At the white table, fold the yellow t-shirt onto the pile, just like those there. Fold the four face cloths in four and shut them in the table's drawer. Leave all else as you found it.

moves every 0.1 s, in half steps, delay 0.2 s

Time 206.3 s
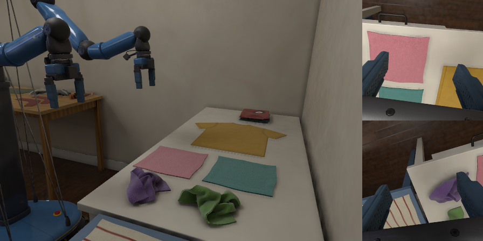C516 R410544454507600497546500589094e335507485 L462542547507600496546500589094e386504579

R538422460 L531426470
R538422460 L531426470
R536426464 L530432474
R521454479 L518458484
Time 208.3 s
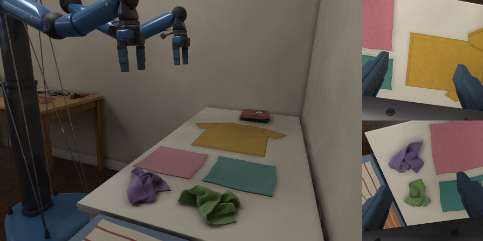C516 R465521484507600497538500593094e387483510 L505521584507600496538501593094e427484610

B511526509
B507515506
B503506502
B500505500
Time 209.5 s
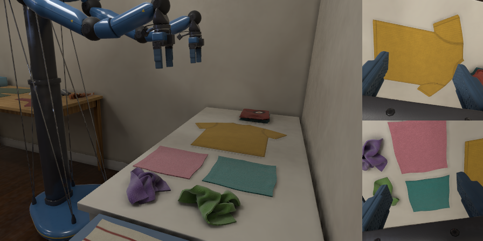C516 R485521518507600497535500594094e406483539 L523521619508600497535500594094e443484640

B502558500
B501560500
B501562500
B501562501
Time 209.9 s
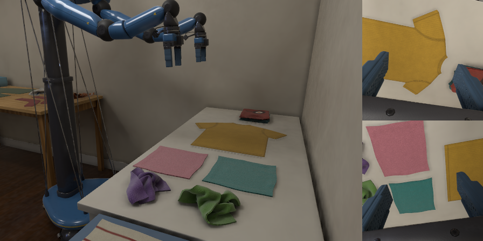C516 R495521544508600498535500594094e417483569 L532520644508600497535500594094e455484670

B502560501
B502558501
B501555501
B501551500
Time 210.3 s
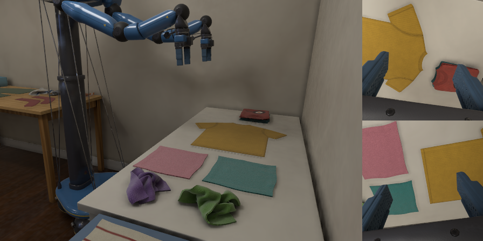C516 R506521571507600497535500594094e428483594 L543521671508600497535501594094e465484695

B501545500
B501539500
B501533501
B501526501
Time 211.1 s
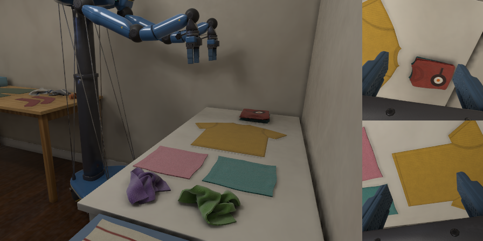C516 R517521599507600497534500594094e439483622 L554521700508600497535501594094e476484723

hold
hold
hold
hold
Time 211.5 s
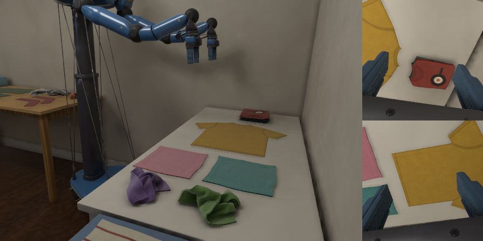C516 R517521597508600498534500594094e439483622 L553521698508600497535500594094e476484723

hold
hold
hold
hold
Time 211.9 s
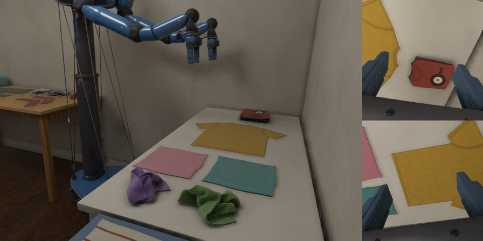C516 R517521598507600497534500594094e439483622 L554521699508600497534500594094e476484723

hold
B501500500
B503499500
B505498500
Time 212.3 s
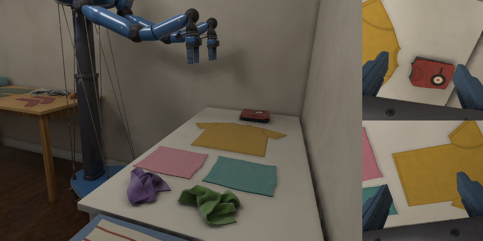C516 R517521598508600497534500594094e439483622 L554521699508600497535500594094e476484723

B507498500
B508497500
B510496500
B511496500
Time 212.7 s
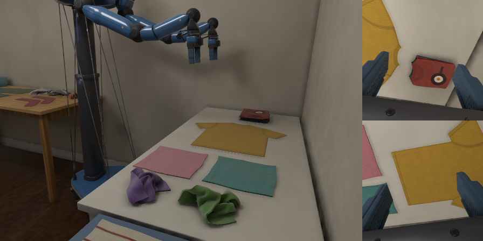C516 R519521596508600497534500594094e441483620 L556521697508600497534500594094e478484721

B513496500
B514495500
B516494500
B518494499
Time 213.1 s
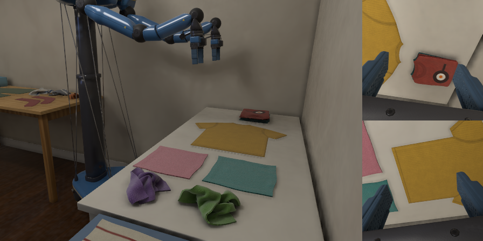C516 R524521592508600497534500594094e446483616 L561521693508600497535500594094e483484717

B519493499
B520493500
B521492500
B522492499
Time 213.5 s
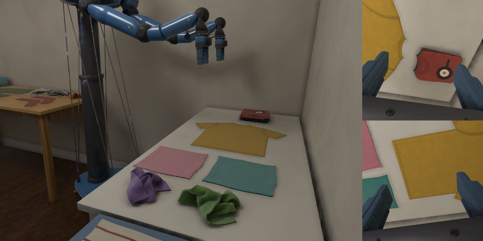C516 R531521586508600497534500594094e453483610 L568521687508600497535500594094e490484712

B523492499
B525492500
B526491500
B526490500
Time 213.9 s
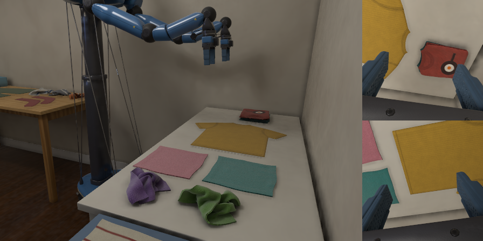C516 R539520579508600497535500594094e461483603 L576521680508600497535500594094e498484704

B527490499
B528490499
B528490499
B528490500
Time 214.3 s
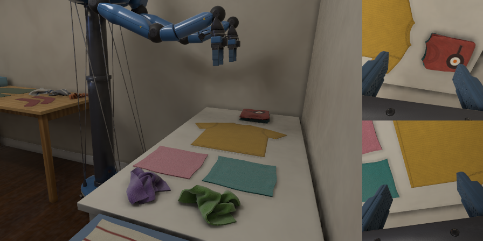C516 R549521570508600497535500594094e471483595 L586521671508600497535500594094e508484696

B528490500
B529490500
B529490499
B529490499
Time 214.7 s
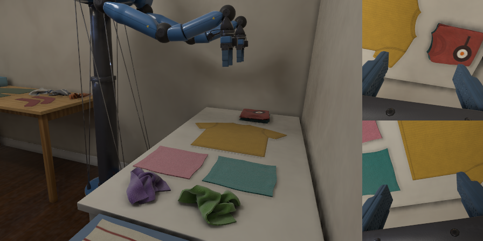C516 R559521562508600497535500594094e481483586 L596521662508600497535500594094e518484687

B528490499
B528490500
B528490500
B528490500
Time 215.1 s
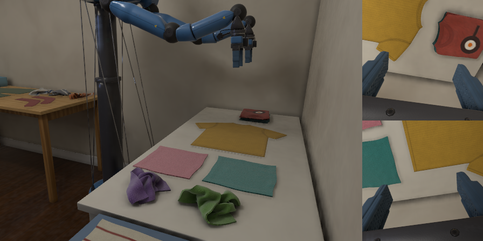C516 R569521552507600497535500594094e491483577 L607521653508600497535500594094e529484678

B527490499
B526490499
B526491500
B525491500
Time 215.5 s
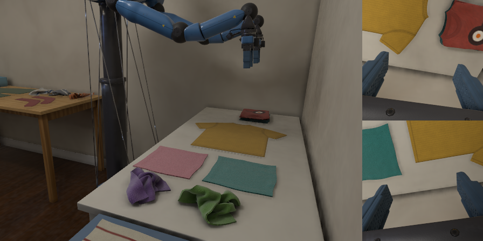C516 R579521544507600497535500594094e501483568 L617521644508600497535500594094e539484669

B524492499
B522492499
B521492500
B520493500
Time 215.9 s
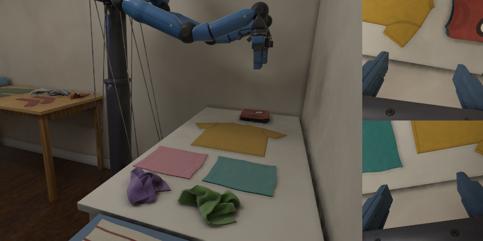C516 R587521536507600497535500594094e509483561 L625521637508600497536500593094e547484662

B519493500
B518494499
B517494500
B515495500
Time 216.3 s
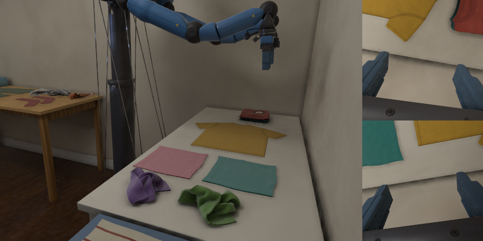C516 R594521530507600497535500594094e516483555 L632521631508600497536500593094e554484656

B513495500
B512496499
B510496500
B508497500
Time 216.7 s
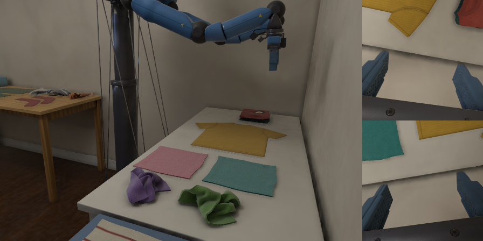C516 R599521526507600497536500593094e521483551 L637521626508600497536500593094e559484652

B507498500
B505498500
B503499500
hold
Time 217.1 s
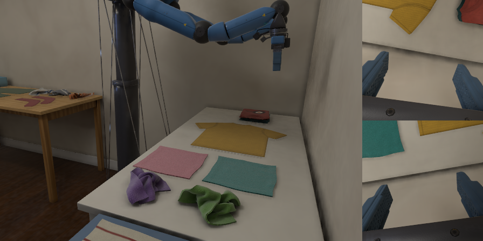C516 R602521523507600497536500593094e524483549 L640521624508600497536500593094e562484649

hold
hold
hold
hold
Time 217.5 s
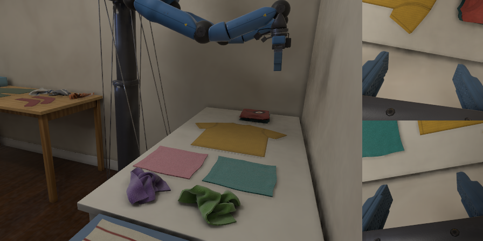C516 R602521524507600497536500593094e524483549 L640521624508600497536500593094e562484649

hold
R481532507 L478532501
R462562516 L457562502
R451574519 L448574503
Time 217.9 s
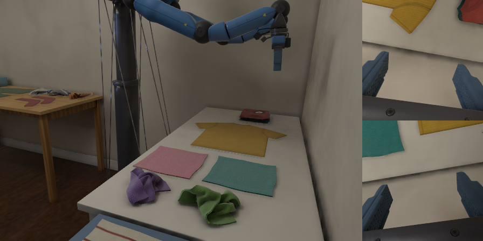C516 R601521524508600497536500593094e524483549 L640521624508600497536500593094e562484649

R451572519 L446572502
R451574519 L446572502
R454574518 L449572501
R457574517 L451574502
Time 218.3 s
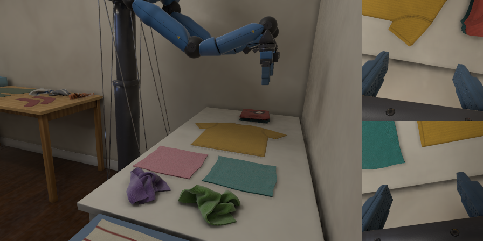C516 R590540528508600497536500593094e512504553 L627540624508600497536500593094e550504651

R454572518 L450572503
R448560522 L445560510501500503500
R441548528501500503500 L437548517
R437542531 L434542520501500503500
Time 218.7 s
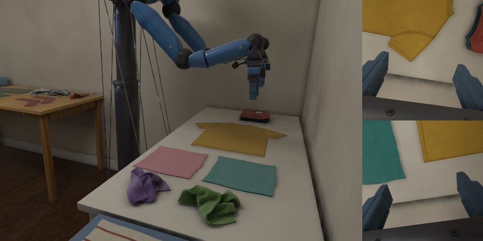C516 R579555532508600497536500593094e500516557 L615555625507600497536500593094e538516654

R437544531501500503500 L432544519
R438544529 L434544520501500503500
R440544530501500503500 L434544520
R440544530503500503500 L436544519501500503500
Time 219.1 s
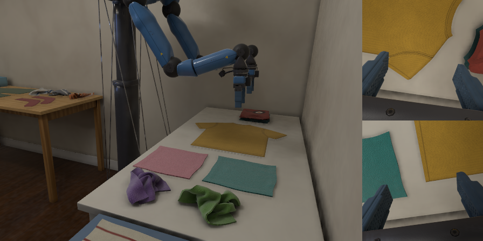C516 R566565539506600498536500593094e487525562 L600565630506600498536500593094e525525659

R443542529 L441542517503500503500
R466524517501500503500 L464524512501500503500
R489506506 L487508505
hold
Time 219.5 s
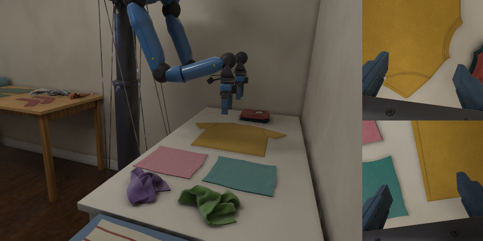C516 R554573545504600499536500593094e476531565 L588573633504600499536500593094e513531663

R503502499
hold
L500498500
hold
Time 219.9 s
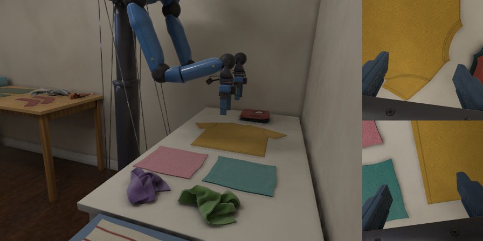C516 R555574545504600499536500593094e477531565 L589574633504600498536500593094e513531663

hold
L500498500
hold
hold
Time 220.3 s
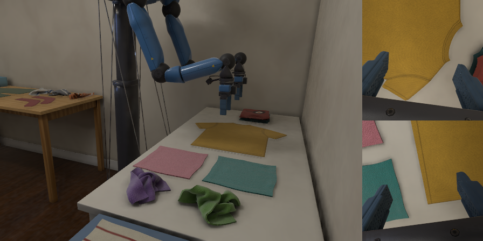C516 R554573545504600499536500593094e477531565 L588573633504600498536500593094e513531663

hold
R473502512 L464502512
R448504522 L426504523
R438504529 L410504527502500501500
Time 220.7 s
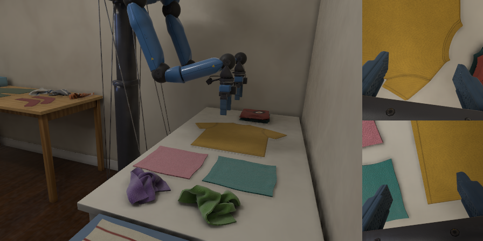C516 R552574545503600499536500593094e474532566 L586574634504600499536500593094e511532664

R436504528499502502500 L412504528501500503500
R439506527 L416506525
R444508527501500503500 L418508524501500503500
R444508527 L420508525
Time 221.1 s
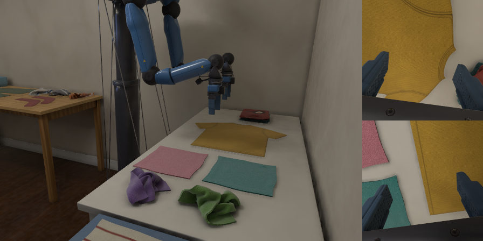C516 R539575552503600499536500593094e462535570 L566575640503600499536500593094e493536670

R442506526 L418508524
R440506525501500503500 L416506525501500503500
R439506527 L415506527
R441506528 L417506528
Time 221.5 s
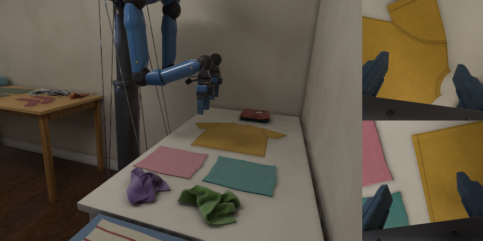C516 R526577557502600499536500593094e449537573 L548576645502600500536500593094e476536678

R442506526 L418506526501502503500
R442506526501500503500 L418508524
R447506524 L424508522
R467504514 L454504514
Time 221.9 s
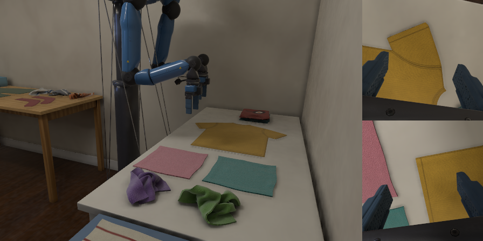C516 R512578563501600499536500593094e435536575 L529578651501600500537500593094e459533687

R489500504 L484500506
hold
hold
hold
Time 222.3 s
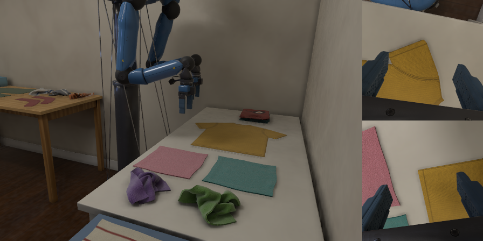C516 R508578565501600499536500593094e430536576 L523578653501600500537500593094e453530691

hold
L500500500
hold
L500500500
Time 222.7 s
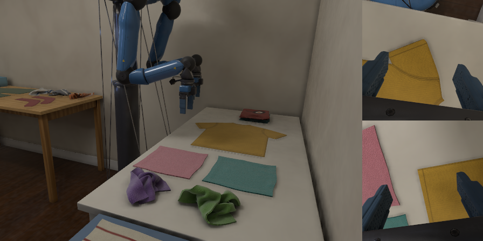C516 R508578565500600500536500593094e431536576 L523578653500600500537500593094e453530691

hold
hold
R505512498500486500496 L503512499500512500496
R508524497500472500491 L505524498500526500491
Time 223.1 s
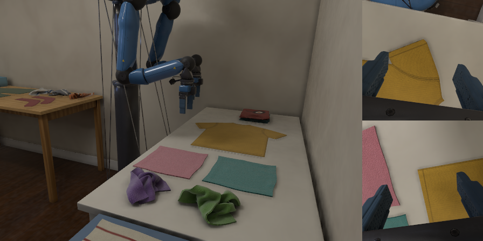C516 R508578565500600500536500593094e431536576 L523578653500600500536500593094e453530690

R511526496500470500500 L505526498500530500500
R511526496500470500487 L508526497500532500488
R509526495500468500500 L508526497500532500500
R511526496500468500496 L507526499500530500495
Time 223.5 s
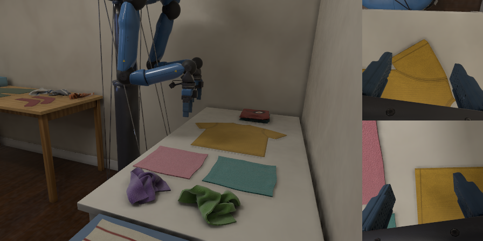C516 R510583564500600500518500598081e432536576 L524583653500600500553500585081e454531690

R511526496500470500500 L505526498500530500500
R511524496500470500495 L505524498500530500496
R511524496500468500500 L507524499500532500500
R511526496500468500496 L507526499500532500496
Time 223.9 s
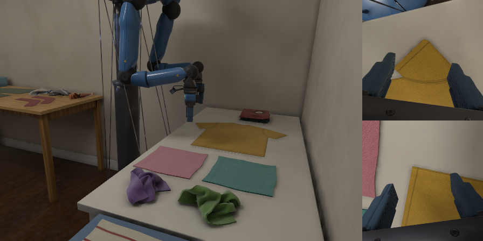C516 R513590563500600500491500600072e434536575 L526590652500600500574500567072e455531689

R511526496500470500500 L508526497500530500500
R509526495500470500496 L508526497500530500495
R509526495500470500500 L507526499500530500500
R511526496500470500495 L505524498500530500496
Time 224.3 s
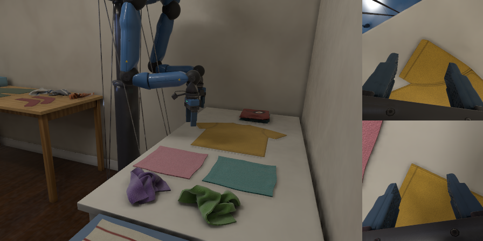C516 R515596562500600500467500594064e436536575 L528596652500600500588500547063e457532688

R511524496499468497500 L505524498500530500500
R509524495498468499496 L507526499501532498496
R509526495500470500500 L507526499501532498500
R511526496500470500496 L507526499500530500495
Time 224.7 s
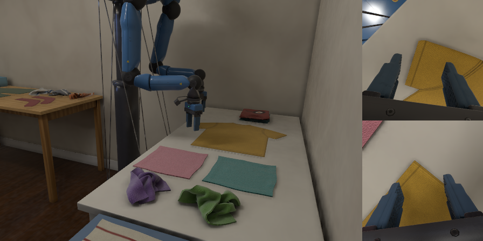C516 R517601561500600500447500585055e438537575 L529601651500600500596500528055e458532687

R511526496500470500500 L508526497500530500500
R511526496500468500496 L508526497500530500496
R511526494500468500500 L507524499500530500500
R511524494500470500495 L505524498500530500496
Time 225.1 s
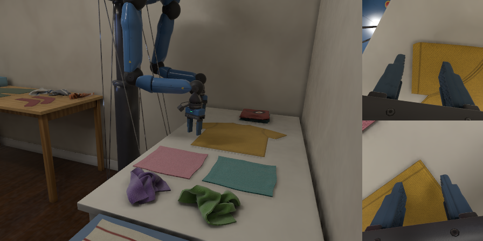C516 R520608560500600500427500568047e442537574 L531608651500600500600500501046e461533686

R511524496500470500500 L505526498500530500500
R510526498500470500496 L507526499500532500495
R511526496500470500500 L508524497500532500500
R509524495500470500500 L505524498500528500500
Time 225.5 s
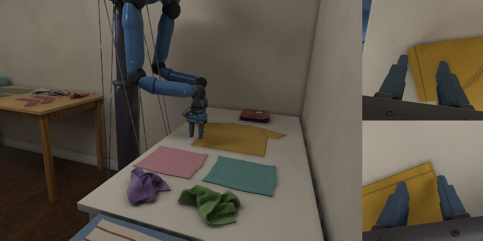C516 R522614559500600500413500549038e446537574 L533614650500600500597500477037e463534684

R505514498500482500500 L503514499500516500500
hold
L500500500
hold
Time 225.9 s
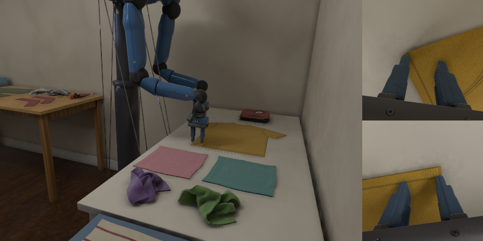C516 R523617559499600500407499536038e448537573 L534617650500600501593500464037e465535683

hold
hold
R501506498 L500504500
R500518500 L500516500
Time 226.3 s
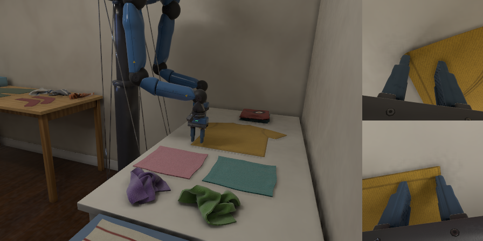C516 R523617559499600500407499536038e448537573 L533617650500600500594500465037e465535683

R500520500 L500518500
R500514500 L500510500
R500508500 L500504500
R498508499 L500504500
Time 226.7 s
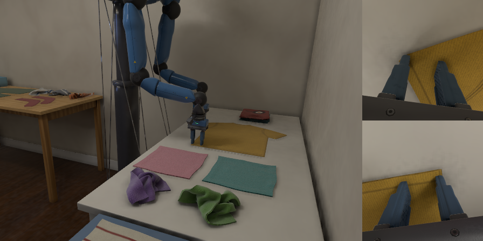C516 R524620559499600500407500536038e449537573 L534620650500600500594500465037e466535683

L500504500
R500506500 L500504500
hold
L500504500
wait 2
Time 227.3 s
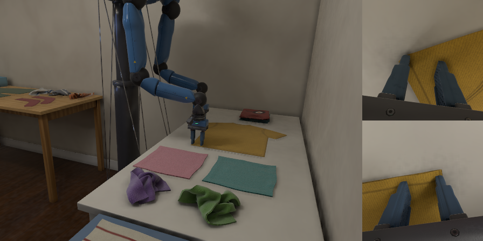C516 R523620559500600500407500536038e449537573 L534620650500600500594500465037e466535683

hold
R498506499500500500495 L500506500500500500495
L500504500
hold
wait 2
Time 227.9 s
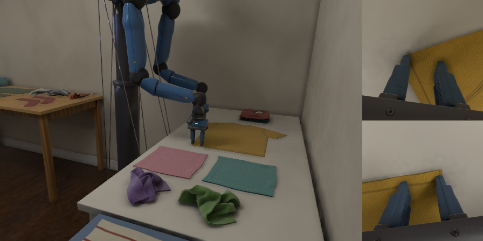C516 R523620559500600499407501536037e449537573 L534620650500600500594500465033e466535683

hold
R497506501502500501494 L500504500500500500495
hold
R497508501
hold
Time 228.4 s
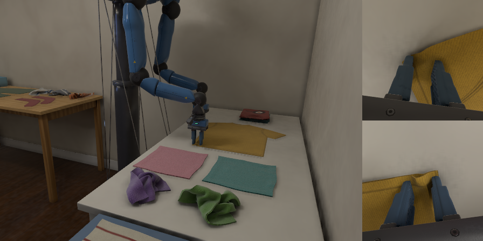C516 R524620559501600500407501536028e449537573 L534620650500600500594500465028e466535683

R497506501499500502495 L500504500500500500494
hold
hold
R498508499
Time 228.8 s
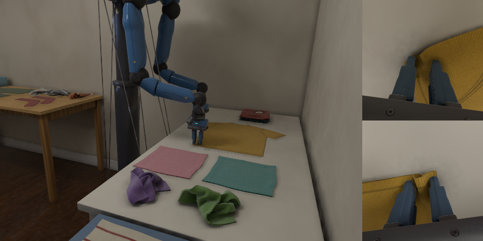C516 R524620559500600499407501536023e449537573 L534620650500600500594500465022e466535683

R498508499502500501494 L497506501500500500495
hold
R497506501 L500504500
L500504500502500501500
R497508501501500503495 L500504500502500501495
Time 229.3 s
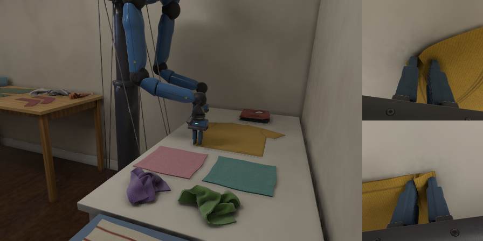C516 R524620559501600500407501536018e449537573 L534620650501600500594499465017e466535683

hold
hold
R497506501
R497506501500500500494 L497506501500500500494
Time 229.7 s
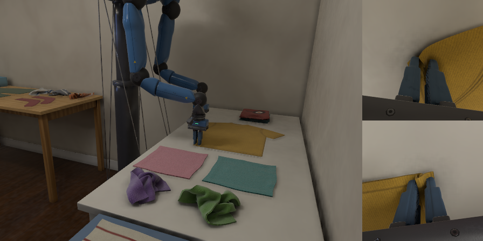C516 R524620559500600500407500536013e449537573 L534620650500600500593500465013e466535683

hold
R497508501 L497504501
hold
hold
R497506501
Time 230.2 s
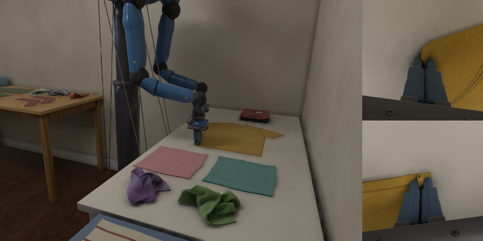C516 R524620559501600499407501536007e449537573 L534620650501600500593499464006e466535683

hold
hold
R497508501
hold
hold
R497506501 L499506502
hold
hold
R497508501 L499504502
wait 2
R497506501
hold
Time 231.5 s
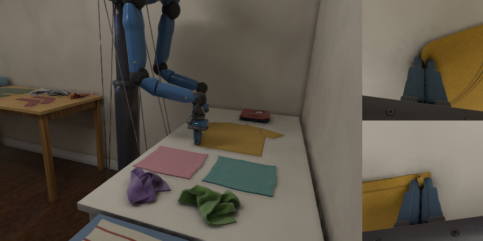C516 R524620559501600499407501536007e449537573 L534620650500600500593500464006e466535683

hold
R497508501
hold
hold
R497506501
hold
L497506501
R497508501
L499504502
R497506501
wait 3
R497508501
hold
R497506501
hold
L499506502
